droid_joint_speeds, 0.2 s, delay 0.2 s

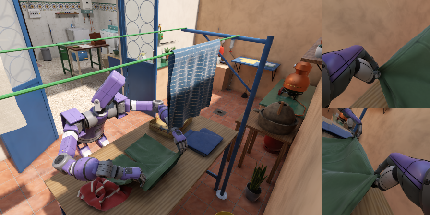R joints 114 41 -59 71 102 -56 -32, 697 -143 132, 23 30 -93, 56 74 37, 0, tips 15 49 120, 21 59 126, 2 55 125, -12 51 122. L joints 123 52 -78 88 66 -40 24, 717 203 131, 40 -15 -91, -85 31 -42, 0, tips 18 -45 122, 21 -59 126, 5 -53 124, -13 -50 121. Torso joints 263. Base. Camera 1213 -598 995, -56 66 -50, 75 66 4

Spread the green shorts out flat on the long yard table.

[-0.01, -0.07, -0.01, -0.13, -0.01, -0.01, -0.08, 1.00, 0.000, 0.000, 0.000, 0.000, 0.000, 0.000, 0.000, 0.000, 0.000, 0.000, 0.000, 0.000, -0.01, -0.09, -0.02, -0.11, -0.05, -0.07, 0.03, 1.00, 0.000, 0.000, 0.000, 0.000, 0.000, 0.000, 0.000, 0.000, 0.000, 0.000, 0.000, 0.000, 0.000, 0.000, 0.000, 0.00]
